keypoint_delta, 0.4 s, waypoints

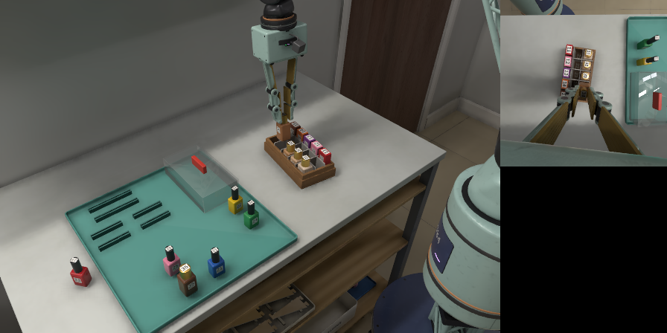R 77 668 1030, 6 99 -12, -88 0 -48, 23. Base. Camera 827, -1 64 77, 100 2 0

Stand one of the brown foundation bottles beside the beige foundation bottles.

R499519499492499495508499505 B500500500
